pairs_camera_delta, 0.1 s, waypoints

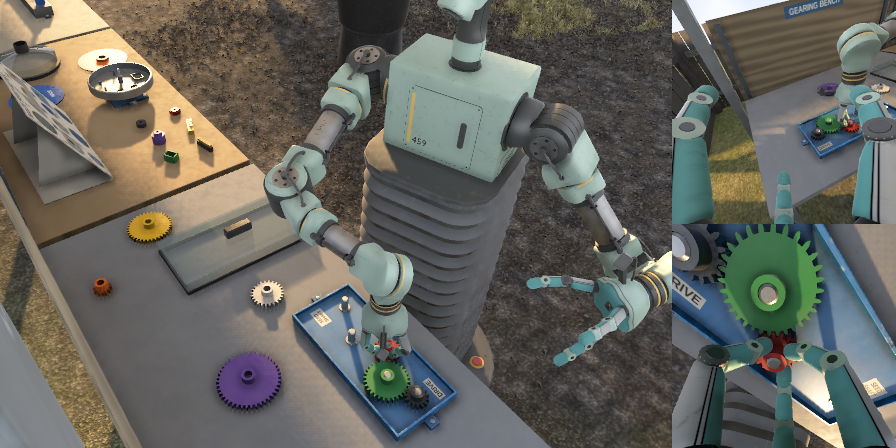R 97 257 1201, 2 70 71, -81 -40 43, 21, tips 0 -23 146, 7 4 145, -20 12 146. L 371 170 957, -93 35 -9, -35 -83 43, 142, tips 0 82 147, 71 -41 147, -71 -41 147. Base. Camera 1042, 2 -73 -68

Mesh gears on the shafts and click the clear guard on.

R: position x=+0 y=-3 z=-2 rotation rx=-0.2 ry=-0.8 rz=-0.3 grip=+15 thumb thumb_x=+0 thumb_y=-7 thumb_z=+0 index index_x=+14 index_y=+7 index_z=+1 middle middle_x=-6 middle_y=+3 middle_z=+0 | L: position x=+0 y=+0 z=+0 rotation rx=+0.3 ry=+0.0 rz=+0.0 | base forward=+0 left=+0 turn_left=+0.0
